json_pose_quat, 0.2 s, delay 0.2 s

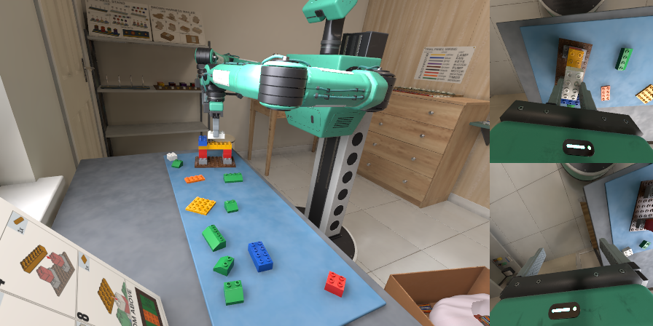R 463 -320 192, 0 -1 -100, 18 98 -1, 110. L 499 -49 136, -1 0 -100, 27 96 0, 30. Base. Camera 776 788 401, -40 -82 -40, -91 42 6
{"right": {"position": [0.463, -0.320, 0.192], "rotation": [0.001, 0.092, 0.996, -0.007], "gripper": 0.110}, "left": {"position": [0.499, -0.049, 0.136], "rotation": [0.003, -0.136, -0.991, 0.000], "gripper": 0.030}, "base": [0.000, 0.000, 0.000]}

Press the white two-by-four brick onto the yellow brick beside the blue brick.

{"right": {"position": [0.464, -0.320, 0.192], "rotation": [0.001, 0.092, 0.996, -0.008]}, "left": {"position": [0.502, -0.049, 0.118], "rotation": [0.001, -0.136, -0.991, -0.002], "gripper": 0.018}}
